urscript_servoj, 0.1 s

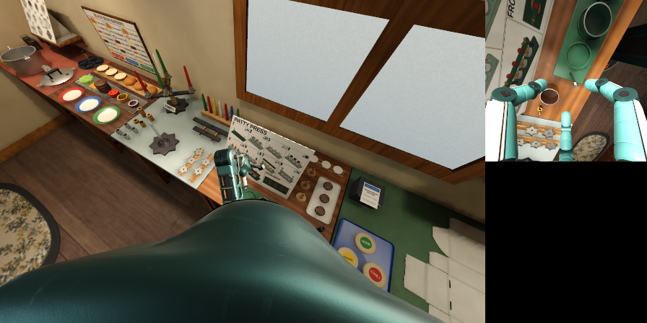R joints -22 7 116 -30 -100 -141, 412 77 138, -9 -1 -100, -86 50 7, 69, tips 0 -43 152, 37 21 152, -37 22 153. Torso joints 779. Base. Camera 97 11 838, 50 9 -86, 17 -99 0
servoj([-0.3785, 0.1193, 2.0296, -0.5213, -1.7386, -2.4531])
rq_move(135)
set_thumb([0.000, -0.043, 0.152])
set_index([0.037, 0.021, 0.152])
set_middle([-0.037, 0.022, 0.153])
set_torso([0.779])
set_base([0.000, 0.000, 0.0000])

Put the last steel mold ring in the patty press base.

servoj([-0.4657, 0.1793, 1.8862, -0.5607, -1.6588, -2.3244])
rq_move(134)
set_index([0.038, 0.021, 0.152])
set_middle([-0.038, 0.021, 0.153])
